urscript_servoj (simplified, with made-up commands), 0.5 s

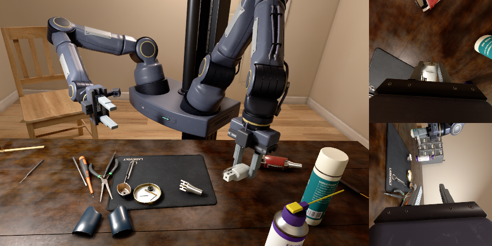R joints 20 68 44 103 83 29 -76, 480 139 127, 18 98 0, 0 0 100, 46. L joints 44 13 3 104 -17 46 -43, 343 491 65, 9 1 -100, 18 98 3, 37. Torso joints 403. Camera 842 681 454, -69 -55 -47, -64 76 6
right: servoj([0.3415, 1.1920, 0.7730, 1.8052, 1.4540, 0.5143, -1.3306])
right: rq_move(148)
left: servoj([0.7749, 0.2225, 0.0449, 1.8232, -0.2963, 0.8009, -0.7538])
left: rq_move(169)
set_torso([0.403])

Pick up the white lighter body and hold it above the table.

left: servoj([0.4197, 0.2369, 0.0445, 1.8071, -0.3648, 0.9417, 0.2663])
left: rq_move(255)
